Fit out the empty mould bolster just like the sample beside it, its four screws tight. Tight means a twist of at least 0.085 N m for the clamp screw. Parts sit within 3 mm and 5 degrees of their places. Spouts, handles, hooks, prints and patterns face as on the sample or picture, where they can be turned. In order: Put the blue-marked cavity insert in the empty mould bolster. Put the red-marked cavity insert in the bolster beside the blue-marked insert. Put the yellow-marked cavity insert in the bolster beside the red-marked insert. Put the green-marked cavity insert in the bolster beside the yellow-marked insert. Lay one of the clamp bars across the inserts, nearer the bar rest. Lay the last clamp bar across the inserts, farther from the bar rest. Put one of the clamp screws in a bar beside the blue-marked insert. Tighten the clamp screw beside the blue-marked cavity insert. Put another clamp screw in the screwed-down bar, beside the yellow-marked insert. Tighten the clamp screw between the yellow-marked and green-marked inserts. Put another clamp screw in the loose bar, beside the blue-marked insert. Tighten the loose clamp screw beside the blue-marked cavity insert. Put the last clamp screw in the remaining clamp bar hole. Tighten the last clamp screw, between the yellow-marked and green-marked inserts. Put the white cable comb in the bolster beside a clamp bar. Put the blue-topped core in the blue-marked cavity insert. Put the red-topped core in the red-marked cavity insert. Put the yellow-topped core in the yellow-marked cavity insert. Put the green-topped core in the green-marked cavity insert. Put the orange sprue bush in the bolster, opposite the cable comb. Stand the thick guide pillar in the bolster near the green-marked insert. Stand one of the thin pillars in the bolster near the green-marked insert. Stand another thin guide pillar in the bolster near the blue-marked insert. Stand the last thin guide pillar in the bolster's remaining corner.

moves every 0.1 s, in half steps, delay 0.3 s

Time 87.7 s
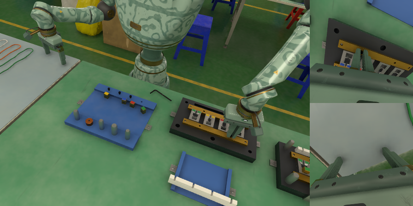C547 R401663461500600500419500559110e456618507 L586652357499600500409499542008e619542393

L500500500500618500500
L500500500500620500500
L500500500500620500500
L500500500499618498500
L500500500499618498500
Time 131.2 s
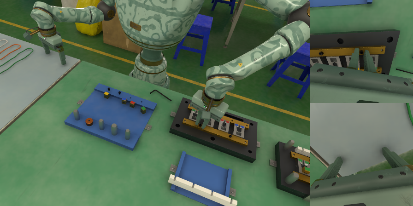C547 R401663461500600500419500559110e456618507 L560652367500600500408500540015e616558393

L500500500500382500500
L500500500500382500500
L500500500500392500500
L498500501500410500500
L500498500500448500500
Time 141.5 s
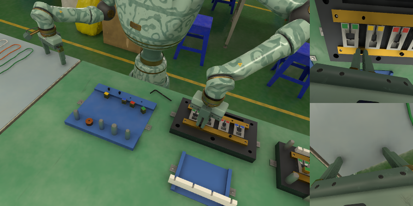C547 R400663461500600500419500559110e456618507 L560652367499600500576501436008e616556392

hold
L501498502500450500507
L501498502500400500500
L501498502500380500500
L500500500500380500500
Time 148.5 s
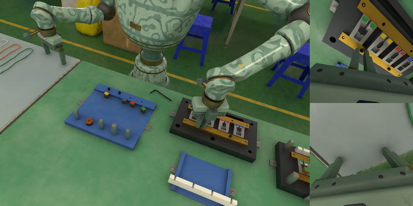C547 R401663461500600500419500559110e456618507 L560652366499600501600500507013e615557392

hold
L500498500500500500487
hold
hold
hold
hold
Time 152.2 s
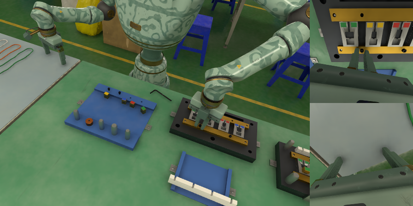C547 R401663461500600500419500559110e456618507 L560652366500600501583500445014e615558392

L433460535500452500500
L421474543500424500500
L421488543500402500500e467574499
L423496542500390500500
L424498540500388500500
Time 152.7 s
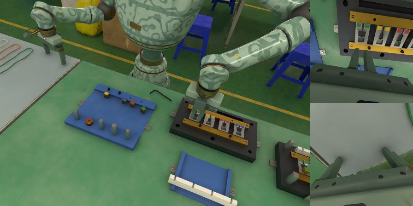C547 R401663461500600500419500559110e456618507 L550643371500600501594500467014e613560391

L424500540500388500500
L424500540500388500500
L424500543500386500500
L425500542500388500500
L424500540500388500500
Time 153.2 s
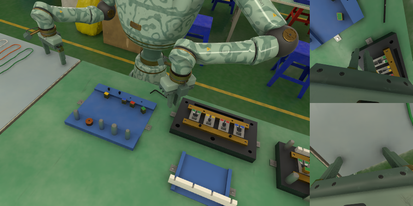C547 R401663461500600500419500559110e456617507 L529642382500600501578500563014e599580389

L424500540500388500500e422548500
L424500540500386500500e422544503
L424500540500388500500e422534503
L424502540500388500500e420528505
L427506541500392500500e422526510
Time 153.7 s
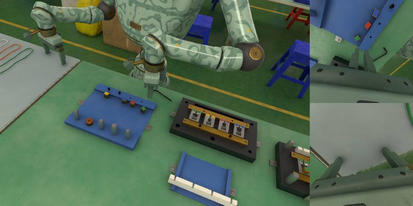C547 R401663461500600500419500559110e456618507 L509642393500600501486499599014e579593389

L429512539500410503500
L432518537500430503500
L449528530500458500500
L469532519500482500500
L486524509
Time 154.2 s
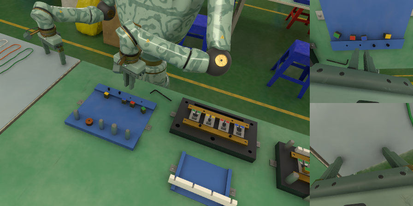C547 R400663461500600500419500559110e456618507 L488644404500600500412499547014e558600392

L497514503
hold
L500502500
hold
hold
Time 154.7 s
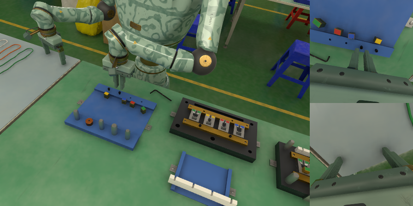C547 R401663461500600500419500559110e456618507 L482650407500600501406500535014e554602395

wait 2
L501510502500500500506
L501522502
L501528502
L500526500
L502520499
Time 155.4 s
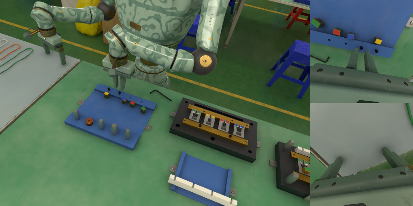C547 R400663461500600500419500559110e456618507 L482652407500600501406499535020e554603396

L500512500
hold
hold
hold
L501500502500500500480
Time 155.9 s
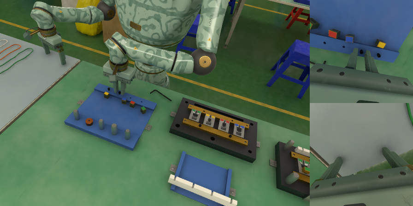C547 R401663461500600500419500559110e456618507 L482657407500600501406500535020e555604398

hold
hold
hold
hold
hold
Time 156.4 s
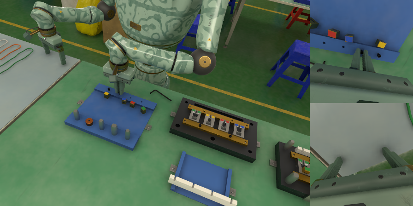C547 R400663461500600500419500559110e456618507 L482657407500600501406499535008e555604398

hold
L502500499
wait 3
L500482500
L503462500
L510438497
L523426493500496500500
L554438486502486499500e547474469
L583458477502476499500e579474476
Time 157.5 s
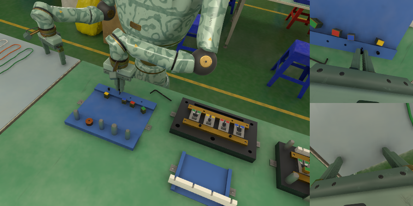C547 R400663461500600500419500559110e456618507 L483650407499600500406499535008e555602395

L592478475502468499500
L586490478502464499500
L581498479499462498500
L580498477499462498500
L580498477500462500500
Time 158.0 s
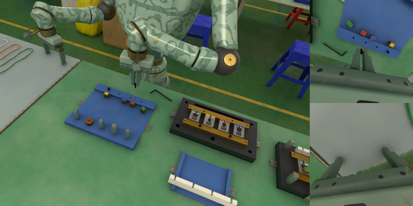C547 R401663461500600500419500559110e456618507 L503640402499600501401499513008e574595389

L579500478500462500500e584462513
L580500480502464499500e580456514
L579500478502464499500
L579500478500462500500
L581500479499462498500
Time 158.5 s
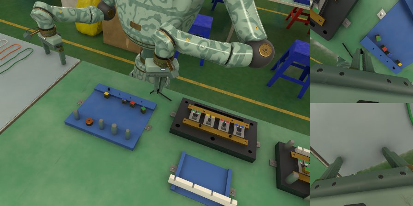C547 R401663461500600500420500559110e456618507 L524639396499600501403499477008e597584391

L581500479499462498500
L579498478500462500500
L579498478500462500500
L579498478502464499500
L579498478502464499500
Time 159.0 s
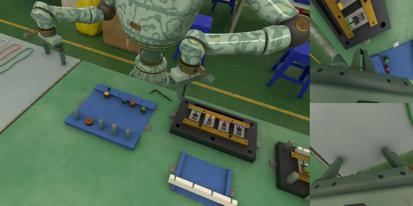C547 R401663461500600500419500559110e456618507 L546640390499600501417500444008e615561393

L579500478500462500500
L579498478500462500500
L579498478500462500500
L583500477500462500500
L586504475500466500500
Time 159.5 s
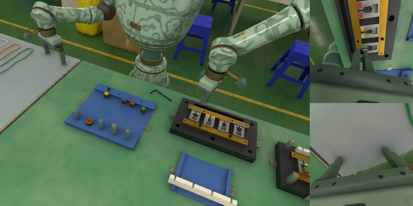C547 R401663461500600500419500559110e456618507 L567640383500600501442501419008e617532391

L582510476500474500500
L573516481500482500500
L554522486
L530524493
L513520497
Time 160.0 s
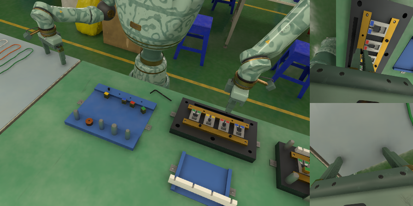C547 R401663461500600500419500559110e456618507 L589642377499600501466501406008e615520392

L503512500
hold
hold
hold
hold
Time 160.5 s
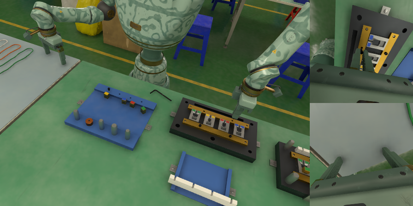C547 R401663461500600500419500559110e456618507 L593646376500600501467501406008e615524392

L500500500
L502504499496500501500
L502508499493498504500
L500508500
L500508500498500501500
L500510500
L501510502
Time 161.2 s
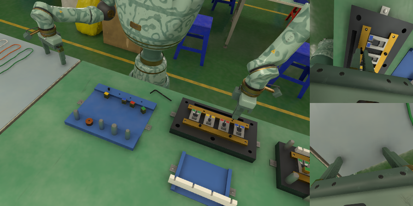C547 R401663461500600500419500559110e456618507 L594648376498600498467497406008e616525392

L501510502
L500510500
L500510500
L500510500
hold
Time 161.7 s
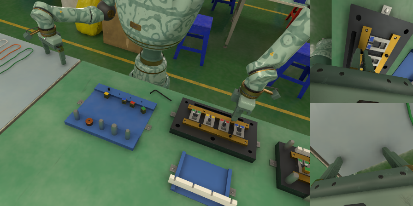C547 R401663461500600500419500559110e456618507 L594650376498600498467497406008e617528392

hold
L501500502502550499500
L501500502505600496500
L501500502502618496500
L501500502500618497500
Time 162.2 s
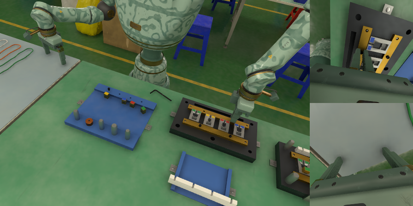C547 R401663461500600500419500559110e456618507 L594652376498600498463497407008e617529392

L501500502500618497500
L501500502500618497500
L501502502502620499500
L500502500500618500500
L500502500500618500500
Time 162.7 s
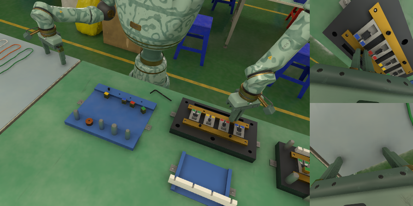C547 R401663461500600500419500559110e456618507 L594652376499600500401499490008e615528390

L500502500499620498500
L500502500499620498500
L500502500500618500500e472492476
L500502500500618500500
L500502500499618498500
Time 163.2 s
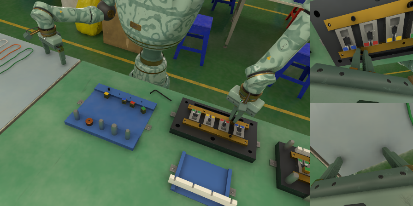C547 R401663461500600500419500559110e456618507 L594652376499600500447500585008e611527386

L500502500499620498500
L498502501500618500500
L498502501500618500500
L498502501500618500500
L498502501500618500500
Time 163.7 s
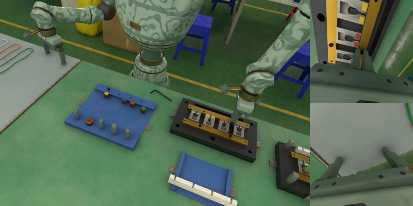C547 R401663461500600500419500559110e456618507 L594652376499600500553501585008e602525380

L498502501499618498500
L498502501499618498500
L498502501500616500500
L498502501500608500500
L498502501500590500500
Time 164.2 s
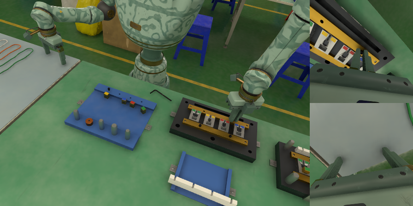C547 R401663461500600500419500559110e456618507 L594652376500600499600500491008e597524376

L498502501500552500500
L498502501500518500500
hold
hold
L500500500500500500500
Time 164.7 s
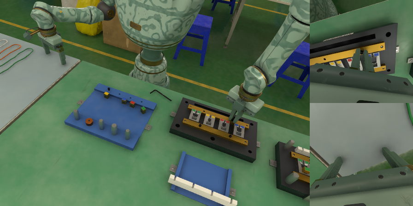C547 R401663461500600500419500559110e456618507 L594652376500600499566500425008e594524375

hold
hold
hold
L500500500500500500500
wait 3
L500500500501450502510
L498500501501400502507
L498500501500380500500
L501500502500380500500
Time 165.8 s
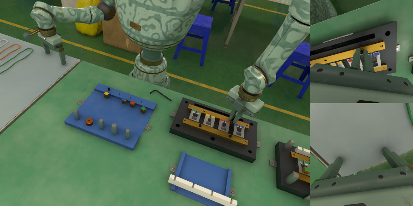C547 R401663461500600500419500559110e456618507 L594652376500600500568500427008e595524375

L501500502500382500500
L500500500500382500500
L500500500500384500500
L500498500500382500500
L502498499500382500500
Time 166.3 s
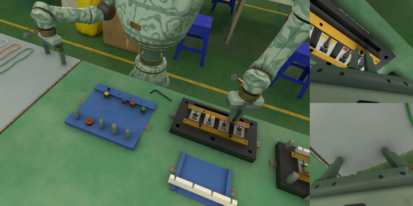C547 R401663461500600500419500559110e456618507 L594652376499600500596501529015e599525378

L501498502500384500500
L501500502500384500500
L501500502501382502500
L501498502501382502500
L500498500500382500500
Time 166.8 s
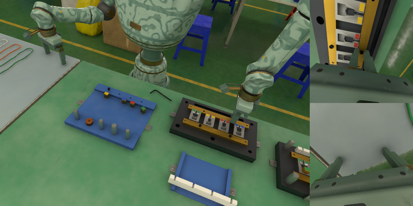C547 R401663461500600500419500559110e456618507 L594652376499600500517500599015e606525382

L500500500500382500500
L501500502500382500500
L501500502500384500500
L500500500500382500500
L500500500500380500500
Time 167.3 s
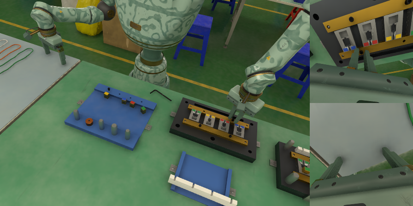C547 R401663461500600500419500559110e456618507 L594652376499600500419499558015e613528388

L500500500500382500500
L500498500500382500500
L500498500500384500500
L501500502500394500500
L500500500498410501500
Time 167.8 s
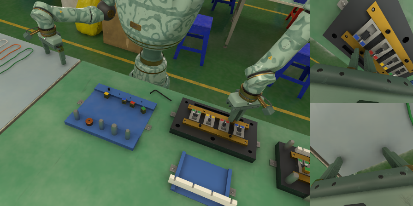C547 R401663461500600500419500559110e456618507 L594652376499600500411499454015e616529391

L500500500498446501500
hold
hold
hold
L500498500500550500485
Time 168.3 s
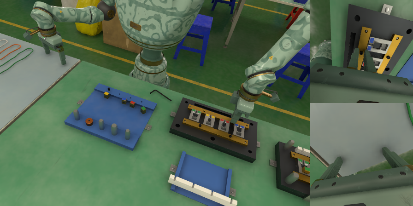C547 R401663461500600500419500559110e456618507 L594652376499600500467499405015e617530392

L500498500500600500500
L500498503502618499500
L500498503500618497500
L500500503500618500500
L501500502500620500500
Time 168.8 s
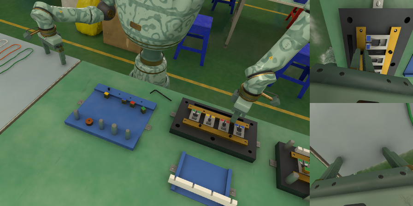C547 R401663461500600500419500559110e456618507 L594652376499600500428499431009e616529391

L501500502500620500500
L503500503500618497500
L503500503499618498500
L503500503500620500500
L503500503500618497500
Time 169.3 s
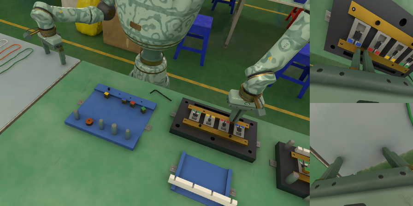C547 R400663461500600500420500559110e456618507 L594652376499600500406499534009e614528389

L501500502500618497500e472490476
L501500502500620497500
L503500500499620498500
L503500500500618500500
L503500500499618498500
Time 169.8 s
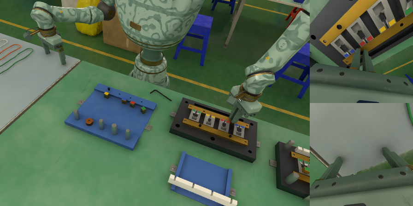C547 R401663461500600500419500559110e456618507 L594652376499600500489500599008e608526384

L502500499499618498500
L502500499499618498500
L502500499499618498500
L502500499499618498500
L499500498499618498500
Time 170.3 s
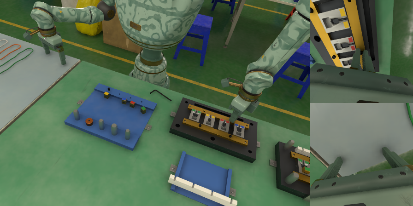C547 R401663461500600500419500559110e456618507 L594652376499600500584501554008e600525379

L499500498499616498500
L499500498500604500500
L499500498500586500500
L497500500500552500500
hold
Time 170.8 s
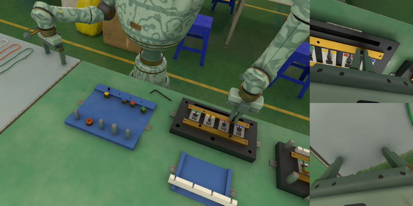C547 R401663461500600500419500559110e456618507 L594652376500600500586500449008e595524376

hold
L500500500500500500500
hold
hold
hold
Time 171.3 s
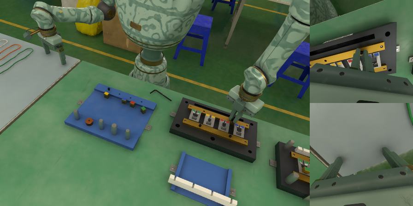C547 R401663461500600500419500559110e456618507 L594652376500600500565500424008e594524375

L500500500500500500500
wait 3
L500500500500490500510
L499500498498448501507
L499500498498404501500
L500500500500384500500
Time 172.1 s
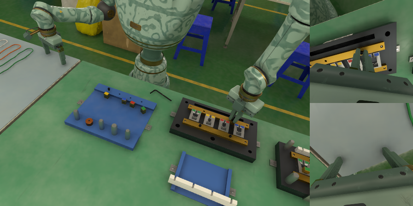C547 R401663461500600500419500559110e456618507 L594652376500600500566500424008e594524375

L500500503500382500500
L498498501500382500500
L500498497500382500500
L502502499501382502500
L503500500500382500500
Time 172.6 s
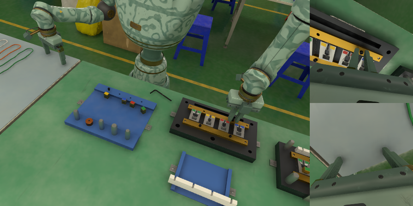C547 R401663461500600500419500559110e456618507 L594652377499600500600501507016e598524377

L501498502500384500500
L501498502500382500500
L500498500500382500500
L500498500500382500500
L500500500501382502500
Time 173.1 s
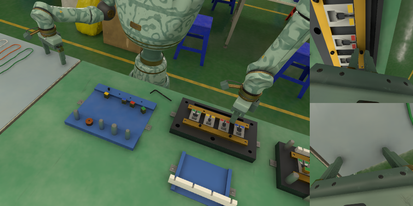C547 R401663461500600500419500559110e456618507 L594652376499600500538501592015e605525382

L501500502501382502500
L501500502500382500500
L500498500500382500500
L500500500500382500500
L500500500500382500500
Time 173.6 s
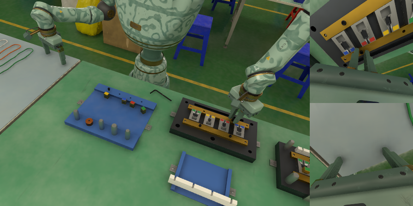C547 R401663461500600500419500559110e456618507 L594652376499600500434499575015e613527388

L501500502500382500500
L501498502500380500500
L500498500500382500500
L500500500500384500500
L500500500498394501500
